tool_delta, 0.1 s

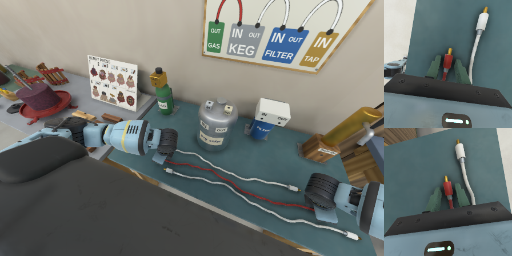R 501 588 68, 52 83 -18, -33 0 -94, 34. L -159 588 295, -34 93 13, 33 0 94, 34. Base. Camera 603, 0 77 64, 100 0 0

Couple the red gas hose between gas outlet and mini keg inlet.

R500500502500500500466 L500500500500500499466 B500500500
